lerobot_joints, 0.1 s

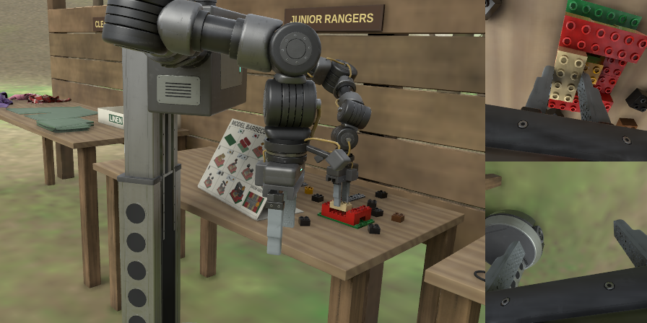R joints 117 79 -126 97 -79 4 108, 396 -595 253, 0 0 -100, 0 -100 0, 110. L joints 75 28 -110 102 -64 -20 129, 452 200 67, 3 -2 -100, 53 85 0, 31. Torso joints 805. Base. Camera 516 -1319 541, -25 94 -23, 97 26 3
{"right_j1.pos": 116.7, "right_j2.pos": 78.5, "right_j3.pos": -126.3, "right_j4.pos": 97.3, "right_j5.pos": -79.5, "right_j6.pos": 3.9, "right_j7.pos": 107.7, "right_grip.pos": 100, "left_j1.pos": 74.5, "left_j2.pos": 28.5, "left_j3.pos": -109.5, "left_j4.pos": 101.5, "left_j5.pos": -64.4, "left_j6.pos": -19.8, "left_j7.pos": 128.9, "left_grip.pos": 28, "t1.pos": 805.1, "forward.pos": 0.0, "left.pos": 0.0, "turn_left.pos": 0.0}

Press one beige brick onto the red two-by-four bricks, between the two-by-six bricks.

{"right_j1.pos": 116.8, "right_j2.pos": 78.5, "right_j3.pos": -126.3, "right_j4.pos": 97.4, "right_j5.pos": -79.5, "right_j6.pos": 3.9, "right_j7.pos": 107.8, "right_grip.pos": 100, "left_j1.pos": 74.0, "left_j2.pos": 27.1, "left_j3.pos": -109.9, "left_j4.pos": 99.0, "left_j5.pos": -65.1, "left_j6.pos": -18.6, "left_j7.pos": 128.4, "left_grip.pos": 0, "t1.pos": 805.1, "forward.pos": 0.0, "left.pos": 0.0, "turn_left.pos": 0.0}
